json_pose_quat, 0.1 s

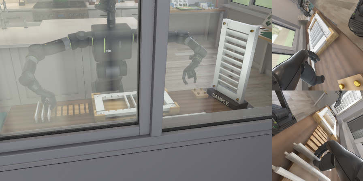R 442 -482 829, 21 -1 -98, 5 100 0, 6, tips 15 34 124, 24 55 126, 6 56 125, -10 41 65, -21 39 59. L 462 458 907, 42 5 -91, -12 99 0, 53, tips 15 -13 124, 24 -81 126, 6 -81 125, -10 -40 66, -22 -39 59. Base. Camera 1936 -357 1653, -86 25 -45, 27 96 1
{"right": {"position": [0.442, -0.482, 0.829], "rotation": [0.104, 0.027, 0.994, -0.003], "gripper": 0.006, "thumb": [0.015, 0.034, 0.124], "index": [0.024, 0.055, 0.126], "middle": [0.006, 0.056, 0.125], "ring": [-0.010, 0.041, 0.065], "little": [-0.021, 0.039, 0.059]}, "left": {"position": [0.462, 0.458, 0.907], "rotation": [0.214, -0.060, 0.975, 0.012], "gripper": 0.053, "thumb": [0.015, -0.013, 0.124], "index": [0.024, -0.081, 0.126], "middle": [0.006, -0.081, 0.125], "ring": [-0.010, -0.040, 0.066], "little": [-0.022, -0.039, 0.059]}, "base": [0.000, 0.000, 0.000]}

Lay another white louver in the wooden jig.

{"right": {"position": [0.443, -0.482, 0.833], "gripper": 0.000, "thumb": [0.017, 0.053, 0.117], "index": [0.022, 0.045, 0.122], "middle": [0.005, 0.049, 0.121], "ring": [-0.010, 0.041, 0.063], "little": [-0.020, 0.039, 0.056]}, "left": {"gripper": 0.054, "index": [0.024, -0.080, 0.125], "middle": [0.006, -0.081, 0.126], "ring": [-0.010, -0.039, 0.066], "little": [-0.021, -0.039, 0.059]}}
